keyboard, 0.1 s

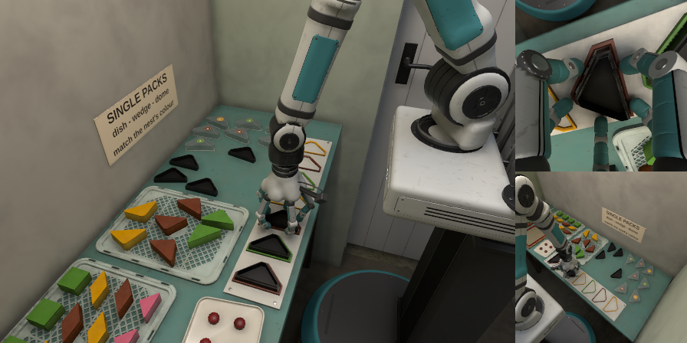R 61 637 616, 0 100 0, -100 0 3, 71, tips 0 -42 146, 42 -14 147, 26 36 147, -26 36 147, -42 -13 147. Base. Camera 662, 0 62 78, 100 0 0

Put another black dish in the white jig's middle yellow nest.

> r2 x1 middle -1 0 0 ring 1 -1 0
